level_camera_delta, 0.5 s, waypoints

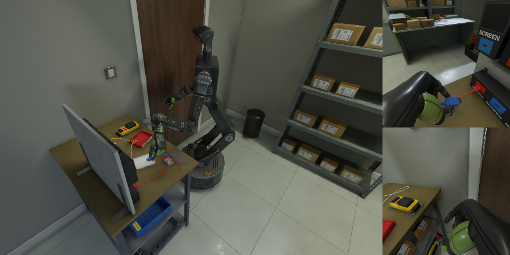R -180 788 1322, -41 71 -57, -81 0 59, 19, tips 15 23 124, 15 71 125, 6 43 74, -10 41 66, -21 39 59. L -199 765 734, -44 82 -36, -64 -1 77, 6, tips 15 -32 124, 16 -62 126, 7 -45 63, -10 -43 56, -22 -42 51. Base. Camera 909, 2 60 80, 100 -3 0

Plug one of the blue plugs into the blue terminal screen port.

R500500500500500500499t500500500i500500500m500500500r500500500l501500499 L432560477497477504494t503479492i503521491m500500500r500500500l500500500 B500500500
